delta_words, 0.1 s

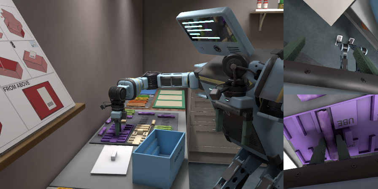R -123 490 1364, 0 100 0, 14 0 99, 25. L 271 289 791, -1 100 0, -36 0 93, 110. Base. Camera 519, 0 21 98, 100 0 0

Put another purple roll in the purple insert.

R up 8 L right 0 B500500500
